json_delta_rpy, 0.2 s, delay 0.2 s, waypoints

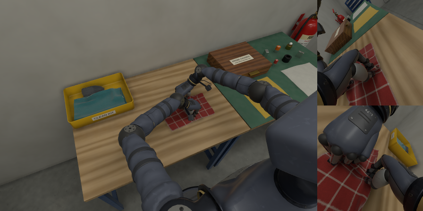R 623 -114 15, 0 3 -100, -4 100 3, 1, tips 15 28 124, 22 45 124, 5 44 124, -10 43 56, -22 42 51. L 511 -124 16, 1 -3 -100, -4 100 -3, 0, tips 14 -31 125, 23 -46 124, 7 -46 125, -10 -41 57, -21 -41 52. Base. Camera 79 267 875, 54 -23 -81, -41 -91 -1

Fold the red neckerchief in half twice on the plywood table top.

{"right": {"position": {"x": 0.1, "y": 0.0, "z": -1.7}, "rotation": {"roll": 0.3, "pitch": 0.3, "yaw": -0.5}, "grip": 0.00, "thumb": {"thumb_x": 1.2, "thumb_y": 12.9, "thumb_z": -3.2}, "index": {"index_x": -1.4, "index_y": -4.4, "index_z": -2.0}, "middle": {"middle_x": 0.2, "middle_y": -3.7, "middle_z": -2.3}, "ring": {"ring_x": -0.1, "ring_y": 0.4, "ring_z": -0.2}, "little": {"little_x": 0.7, "little_y": -0.9, "little_z": 0.7}}, "left": {"position": {"x": -0.1, "y": -0.1, "z": -8.1}, "rotation": {"roll": -0.1, "pitch": 0.4, "yaw": -0.1}, "thumb": {"thumb_x": 2.7, "thumb_y": -18.7, "thumb_z": -5.6}, "index": {"index_x": -1.7, "index_y": 4.7, "index_z": -1.7}, "middle": {"middle_x": -1.3, "middle_y": 6.6, "middle_z": -3.4}, "ring": {"ring_x": -0.9, "ring_y": -1.9, "ring_z": -1.5}, "little": {"little_x": 0.2, "little_y": -0.4, "little_z": -0.7}}, "base": {"forward": 0.1, "left": 0.0, "turn_left": 0.0}}
